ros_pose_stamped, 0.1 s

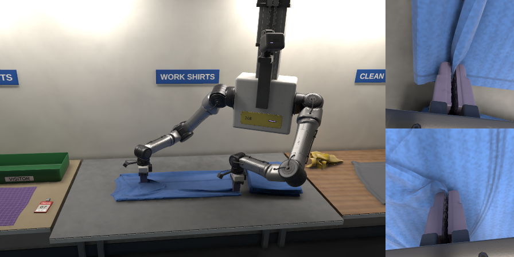R 262 -599 30, 0 -1 -100, -90 -45 0, 3. L 157 -89 27, 0 0 -100, -89 -45 0, 4. Base. Camera 1689 169 944, -89 -30 -35, -33 94 2
right_pose: {position: {x: 0.2623, y: -0.5988, z: 0.0302}, orientation: {x: 0.850, y: -0.526, z: 0.004, w: 0.002}}
right_gripper: {position: 0.0029}
left_pose: {position: {x: 0.1574, y: -0.0894, z: 0.0266}, orientation: {x: -0.850, y: 0.526, z: 0.003, w: 0.000}}
left_gripper: {position: 0.0036}
base: {forward: 0.0000, left: 0.0000, turn_left: 0.000}

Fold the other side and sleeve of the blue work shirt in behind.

right_pose: {position: {x: 0.2579, y: -0.6012, z: 0.0332}, orientation: {x: 0.850, y: -0.526, z: 0.004, w: 0.003}}
right_gripper: {position: 0.0032}
left_pose: {position: {x: 0.1517, y: -0.0915, z: 0.0296}, orientation: {x: -0.850, y: 0.526, z: 0.003, w: 0.000}}
left_gripper: {position: 0.0037}
base: {forward: 0.0001, left: 0.0000, turn_left: 0.000}
